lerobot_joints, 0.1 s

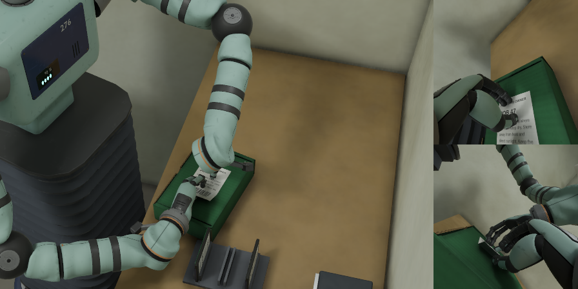R joints 33 29 -51 81 -60 55 66, 384 32 80, -4 74 -67, -4 67 74, 17, tips 14 25 104, 18 54 105, 3 54 105. L joints 80 26 -96 83 -126 122 -26, 384 110 70, -3 -3 -100, 55 -84 1, 20, tips 10 -23 103, 17 -53 104, 4 -58 105. Torso joints 325. Base. Camera 844 -691 1211, -32 58 -75, 87 49 0
{"right_j1.pos": 32.6, "right_j2.pos": 29.1, "right_j3.pos": -51.1, "right_j4.pos": 81.1, "right_j5.pos": -60.1, "right_j6.pos": 54.7, "right_j7.pos": 66.4, "right_grip.pos": 21, "right_thumb_x.pos": 14.3, "right_thumb_y.pos": 24.6, "right_thumb_z.pos": 104.5, "right_index_x.pos": 17.5, "right_index_y.pos": 53.8, "right_index_z.pos": 105.0, "right_middle_x.pos": 3.2, "right_middle_y.pos": 54.0, "right_middle_z.pos": 105.2, "left_j1.pos": 80.1, "left_j2.pos": 25.8, "left_j3.pos": -96.1, "left_j4.pos": 83.1, "left_j5.pos": -126.2, "left_j6.pos": 121.9, "left_j7.pos": -26.1, "left_grip.pos": 25, "left_thumb_x.pos": 10.4, "left_thumb_y.pos": -22.8, "left_thumb_z.pos": 103.1, "left_index_x.pos": 17.0, "left_index_y.pos": -53.1, "left_index_z.pos": 103.9, "left_middle_x.pos": 3.6, "left_middle_y.pos": -58.1, "left_middle_z.pos": 104.8, "t1.pos": 325.0, "forward.pos": 0.0, "left.pos": 0.0, "turn_left.pos": 0.0}

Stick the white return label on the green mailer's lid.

{"right_j1.pos": 32.5, "right_j2.pos": 30.7, "right_j3.pos": -50.7, "right_j4.pos": 81.4, "right_j5.pos": -59.9, "right_j6.pos": 55.9, "right_j7.pos": 65.8, "right_grip.pos": 29, "right_thumb_x.pos": 15.6, "right_thumb_y.pos": 17.7, "right_thumb_z.pos": 105.4, "right_index_x.pos": 17.5, "right_index_y.pos": 53.2, "right_index_z.pos": 105.0, "right_middle_x.pos": 3.0, "right_middle_y.pos": 54.0, "right_middle_z.pos": 105.4, "left_j1.pos": 79.4, "left_j2.pos": 25.5, "left_j3.pos": -96.5, "left_j4.pos": 81.9, "left_j5.pos": -126.3, "left_j6.pos": 121.3, "left_j7.pos": -26.6, "left_grip.pos": 30, "left_thumb_x.pos": 12.5, "left_thumb_y.pos": -21.5, "left_thumb_z.pos": 103.9, "left_index_x.pos": 17.6, "left_index_y.pos": -57.4, "left_index_z.pos": 105.3, "left_middle_x.pos": 3.6, "left_middle_y.pos": -58.7, "left_middle_z.pos": 104.8, "t1.pos": 324.5, "forward.pos": 0.1, "left.pos": 0.0, "turn_left.pos": 0.0}
